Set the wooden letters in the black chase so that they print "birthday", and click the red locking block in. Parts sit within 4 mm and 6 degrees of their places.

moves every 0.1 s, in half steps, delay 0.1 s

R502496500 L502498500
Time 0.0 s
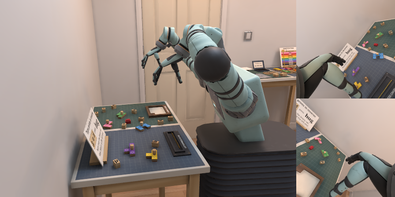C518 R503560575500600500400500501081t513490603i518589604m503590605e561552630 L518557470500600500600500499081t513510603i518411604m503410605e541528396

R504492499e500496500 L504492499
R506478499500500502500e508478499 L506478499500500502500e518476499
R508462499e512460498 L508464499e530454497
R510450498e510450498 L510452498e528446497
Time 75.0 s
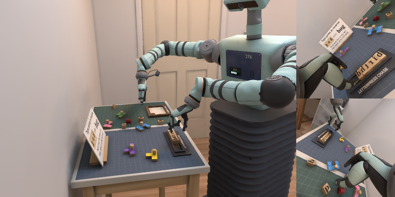C518 R490596525500600500482500402026t513513605i513566606m505536562e527538611 L527604460500600500598500519026t512487604i512434605m505464561e590549402

L567484398500470500500
L568488396500466498500e580470451
L569488398500464498500e582466459
L569488398498464498500
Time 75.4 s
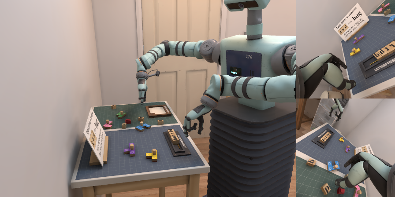C518 R490596525500600500482500402026t513513605i513566606m505536562e527538611 L540600439499600501591500541026t512487604i512434605m505464562e607543390

L566488396498464498500
L566488396500464498500
L568488396500466500500
L567490398500468500500
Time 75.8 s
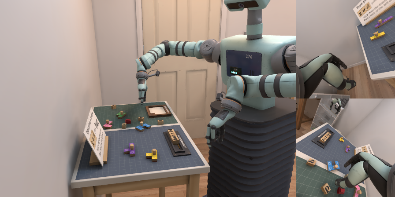C518 R490596525500600500482500402026t513513605i513566606m505536562e527538611 L555598416500600500577500564026t512487604i512434605m505464562e628536383

L564490405500472498500
L558488414498476498500
L545490435498484500500
L531494456500490500500
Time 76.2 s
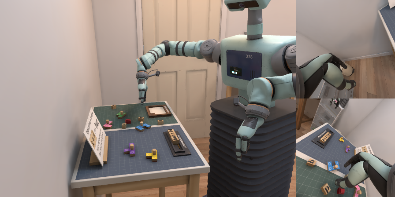C518 R490595525500600500482500402026t513513605i513566606m505536562e527538611 L568596395500600500562500579026t512487604i512434605m505464562e647529382

L516498477
hold
hold
hold
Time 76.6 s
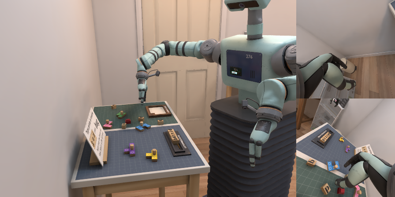C518 R490596525500600500482500402026t513513605i513566606m505536562e527538611 L572595389500600500558500581026t512487604i512434605m505464562e653527383

hold
hold
L500498502
hold
hold
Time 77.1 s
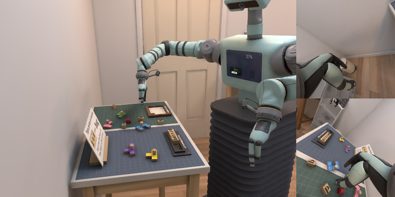C518 R490596525500600500482500402026t513513605i513566606m505536562e527538611 L572596389500600500558500581026t512487604i512434605m505464562e652527383

hold
R497498505
R476500515500506502500 L502496502
R440502537502512502500e500514500
R407508568502518502500e502524502
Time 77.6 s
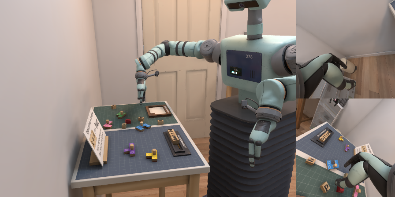C518 R487596526499600500480500402026t513513605i513566606m505536562e527538611 L572595389500600500558500581026t512487604i512434605m505464562e652527383

R386514598502526502500e507528507
R384516623500530502500e507528507
R399518636500530500500e509530506
R423518636500528500500e509526506
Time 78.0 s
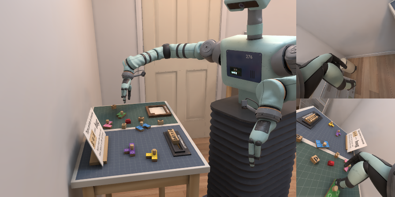C518 R464599546499600501463500407026t513513605i513566606m505536562e528544612 L572596389500600500558500581026t512487604i512434605m505464562e652527383

R450518615500522500500
R474512578500514500500
R490502536
R499498508502502502500
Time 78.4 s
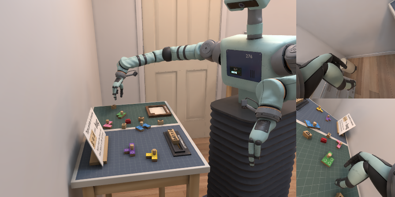C518 R452603570501600499449500414026t513513605i513566606m505536562e530548614 L572595389500600500558500581026t512487604i512434605m505464562e652527383

hold
hold
R502496502
hold
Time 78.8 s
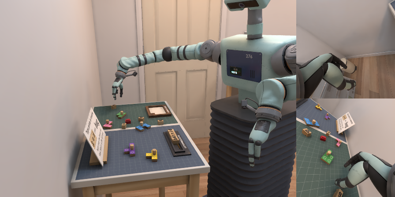C518 R451603571500600500448500414026t513513605i513566606m505536562e530548614 L572595389500600500558500581026t512487604i512434605m505464562e652527383

R499498504
R490500514500502500500
R479504528500506500500
R467512541500510502500
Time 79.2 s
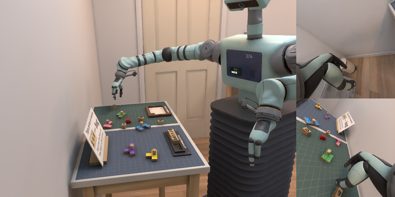C518 R450604573500600500448500415026t513513605i513566606m505536562e530549613 L572595389500600500558500581026t512487604i512434605m505464562e652527383

R462522546500512502500
R472534538500510502500
R484540523500506502500
R494532509
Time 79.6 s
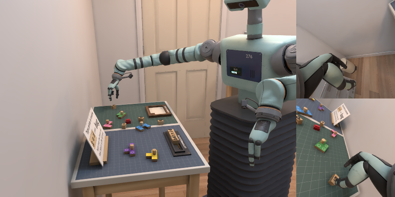C518 R442611582500600499441499419026t513513605i513566606m505536562e525556606 L572595389500600500558500581026t512487604i512434605m505464562e652527383

R500518502502502500500
R502506502
hold
hold
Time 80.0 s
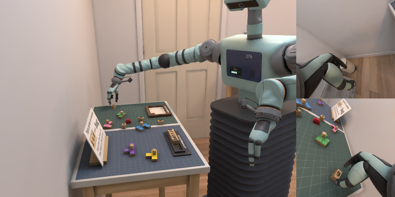C518 R442615583500600500440500420026t513513605i513566606m505536562e525557605 L572595389500600500558500581026t512487604i512434605m505464562e652527383

hold
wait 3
R504494497
hold
hold
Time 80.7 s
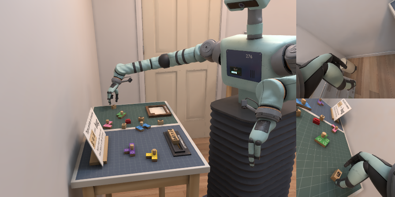C518 R442615583500600500440500420026t513513605i513566606m505536562e525557605 L572595389500600500558500581026t512487604i512434605m505464562e652527383

R502506500t500501500i500499500
R504514499t500505500i500495500
R504518499500498500500
R502518500t500505500i500494500
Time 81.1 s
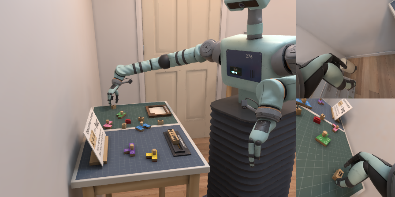C518 R442618583500600500441500419021t513516605i513563606m505536562e525559604 L572595389500600500558500581026t512487604i512434605m505464562e652527383

R502512500t500505500i500494500
R504504499t500505500i500494500
Rt500505500i500493500
Rt500505500i500493500
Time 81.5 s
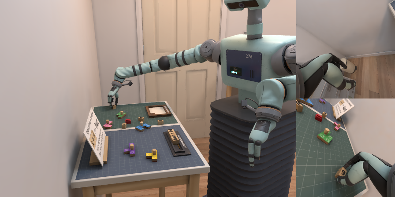C518 R442620583500600500441500419014t513520605i513558606m505536562e524560603 L572595389500600500558500581026t512487604i512434605m505464562e652527383

R502498500t500505499i500494499
R502494500t501510497i502490496m500500498
R502480500t501515496i502486495m500500497
R506462497500498502500t501515496
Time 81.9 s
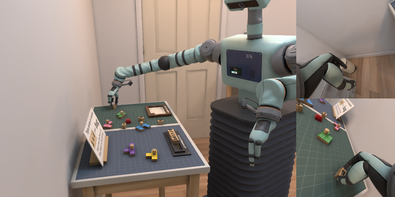C518 R442619583500600500441500419013t513521605i513556605m505537561e524560603 L572595389500600500558500581026t512487604i512434605m505464562e652527383

R519446480500490502500t501516496i502486496m500500497
R533442459500480500500
R549460432500468500500m500500497
R563484409498460498500e506492509
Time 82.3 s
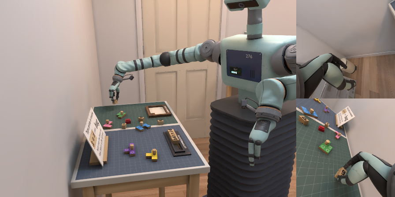C518 R448609574499600501453500411012t513521605i513556605m505537557e528554609 L572595389500600500558500581026t512487604i512434605m505464562e652527383

R569494400498454498500
R570498402500450500500t501515496m500500498
R570498402500446498500
R570496402498444498500
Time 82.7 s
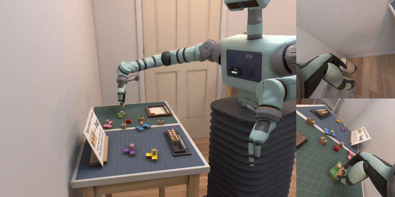C518 R461609555499600501484501401012t513521605i513556605m505537555e528554610 L572595389500600500558500581026t512487604i512434605m505464562e652527383

R571496400498440498500m500501498
R571496400498438498500
R569496400500438500500
R570498402500438500500
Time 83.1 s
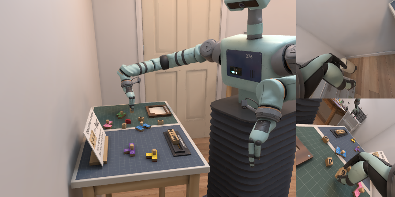C518 R478608530499600500535501406013t513522605i513556605m505538553e521560598 L572595389500600500558500581026t512487604i512434605m505464562e652527383

R570498404500438498500
R570496402500436498500
R568496402500438500500
R568496404498440500500
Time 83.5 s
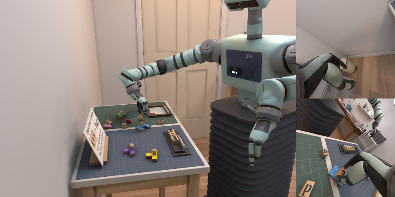C518 R492609508500600500575501433013t513522605i513556605m505538553e515564580 L572595389500600500558500581026t512487604i512434605m505464562e652527383

R570496404498442498500
R568496404500444500500
R568496404500446500500
R568496406500448500500
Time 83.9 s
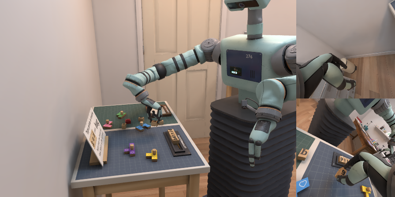C518 R505609488500600500594500467013t513522605i513556605m505538553e513565562 L572595389500600500558500581026t512487604i512434605m505464562e652527383

R568496406498452500500
R566496407498456500500
R558500418500464500500
R549504436500474500500
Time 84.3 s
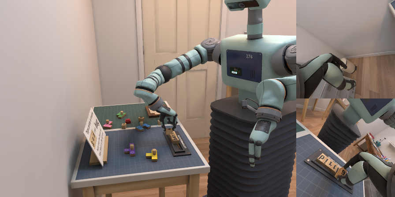C518 R520609467501600500600499503013t512522605i513556605m505538553e516563535 L572596389500600500558500581026t512487604i512434605m505464562e653527383

R532510462498484502500
R514516485
R504510497498498500500
hold
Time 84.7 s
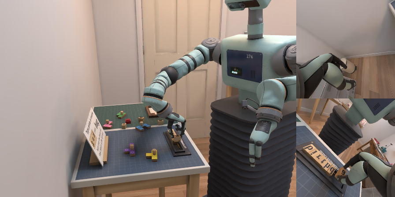C518 R525612459500600500599500513013t512522605i513556605m505538553e522563522 L572596389500600500558500581026t512487604i512434605m505464562e652527383

hold
hold
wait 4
R501498504
R499498506
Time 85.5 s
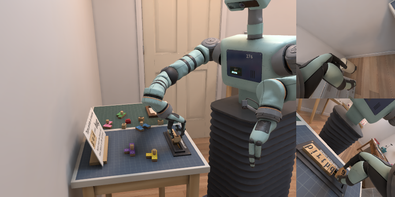C518 R525612459500600500599500514013t512522605i513556605m505538553e523563522 L572596389500600500558500581026t512487604i512434605m505464562e653527383

hold
hold
hold
R501496506
R501496508
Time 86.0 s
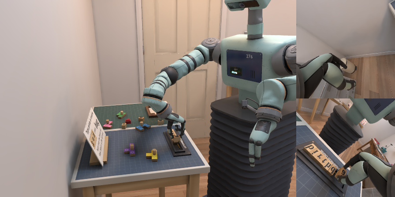C518 R525612460500600500599500514013t512522605i513556605m505538553e522563523 L572596389500600500558500581026t512487604i512434605m505464562e652527383

R503502508498500509500
R505510505497500519500
R505514505498500521500
R505514503497500517500
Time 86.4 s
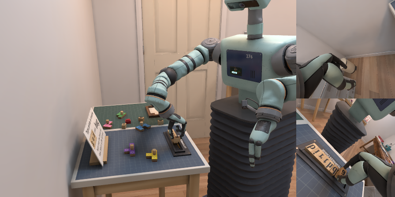C518 R525614460491600499599509514013t512522605i513556605m505538553e522564525 L572596389500600500558500581026t512487604i512434605m505464562e653527383

R505508503498500511500
R505504503
R505502503
R505502503500500498500
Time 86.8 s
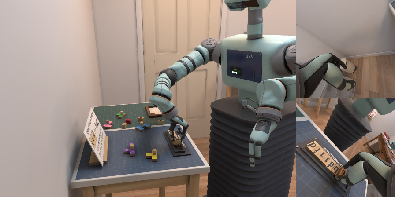C518 R526616460484599498598516513013t512522605i513556605m505538553e522566526 L572596389500600500558500581026t512487604i512434605m505464562e653527383

R501502504501500492500
R497502505501500486500
R495504505503500481500
R493504507502500479500
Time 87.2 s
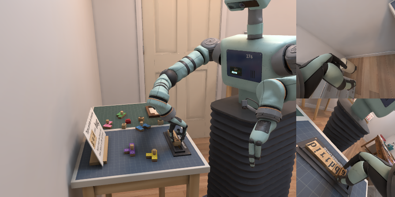C518 R526617461492600499599508514013t512521605i513556605m505538553e522567526 L572596389500600500558500581026t512487604i512434605m505464562e652527383

R495502507502500487500
Rt502515496
R499498506
hold
hold
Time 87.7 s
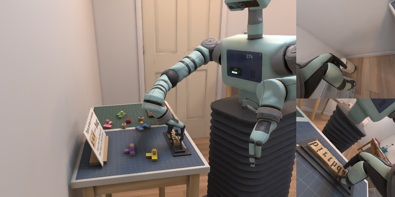C518 R525618461500600500599500514013t512522605i513556605m505538553e524567524 L572596389500600500558500581026t512487604i512434605m505464562e653527383

R501496504t502511497i501489497
Rt501504499i501496499
Rt500499500i500501500
R501496504t500499500i500501500
R501494504t500498500i500502500
R501492504t500498500i500502500
R501484504t500495500i500506500m500500501
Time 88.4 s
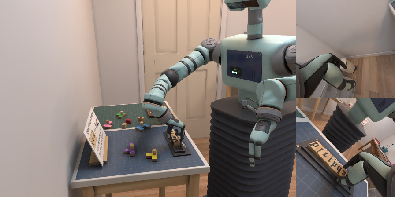C518 R525618461500600500599500514016t512519605i512558606m505538553e523567524 L572595389500600500558500581026t512487604i512434605m505464562e652527383

R501474504t500493500i500508500m500499505
R502462502t501494500m500500505
R499454504500502498500m500500505
R479456520500516498500t501499500m500500505
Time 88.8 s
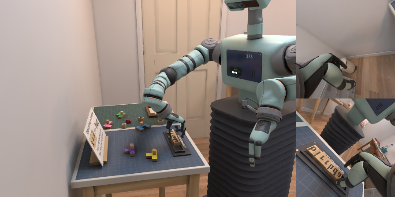C518 R525612462500600500599500513026t512513605i512566606m505537557e522564525 L572596389500600500558500581026t512487604i512434605m505464562e652527383

R458464538500534500500
R435478559500552500500
R417492570500566498500m500500501
R410498575500576498500i500499500m500500501
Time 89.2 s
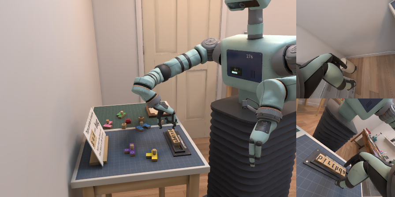C518 R513606471500600500598500482027t513512605i512567606m505537562e515562537 L572596389500600500558500581026t512487604i512434605m505464562e652527383

R412498575500582500500
R416496572500584500500
R416496572500584500500
R414498573500586500500
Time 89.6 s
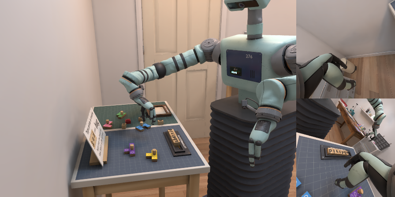C518 R494606487500600500569500427026t513512605i512566606m505537562e512564562 L572595389500600500558500581026t512487604i512434605m505464562e653527383

R414498573500584500500
R414498573500578502500
R415502570500570502500
R431520557498554500500
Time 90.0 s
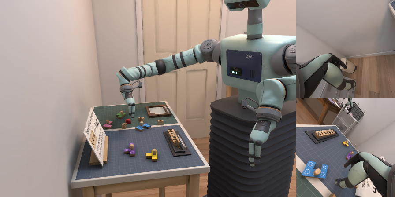C518 R474606503500600500513500401026t513512605i512566606m505537562e514562581 L572595389500600500558500581026t512487604i512434605m505464562e653527383

R453536541498540502500
R475536521500522502500e505508505
R495528505
R502514500
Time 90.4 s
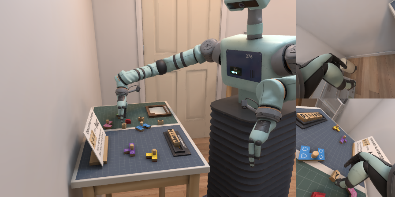C518 R465613511500600499487499401026t513512605i512566606m505537562e517563586 L572595389500600500558500581026t512487604i512434605m505464562e653527383

hold
hold
hold
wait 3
R504498499
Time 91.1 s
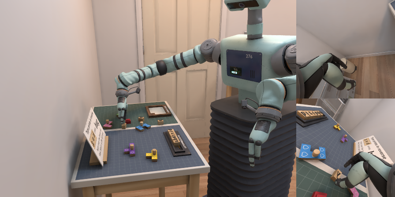C518 R465615511500600500488500401026t513512605i512566606m505537562e517564586 L572595389500600500558500581026t512487604i512434605m505464562e652527383

hold
hold
hold
R502506502t500505500i500494500
R503514504
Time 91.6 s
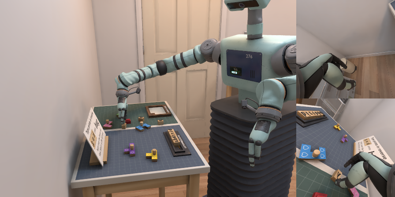C518 R465615511500600500488500401026t513512605i512566606m505537562e517564586 L572595389500600500558500581026t512487604i512434605m505464562e652527383

R503518504500498500500t500505500i500494500
R502518502t500505500i500493500
R502514502t500505500i500493500
R502506502t500505500i501493500
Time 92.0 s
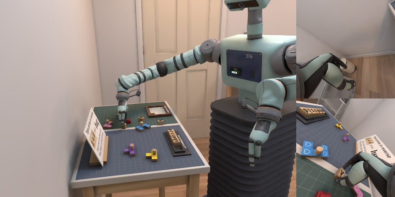C518 R465619511500600500488500401017t513518605i512559606m505537562e517566585 L572595389500600500558500581026t512487604i512434605m505464562e652527383

R502500502t500501499i501497499
Rt500506499i501493498m500500499
Rt501512497i502488496m500500497
R502496500t501515496i502486496
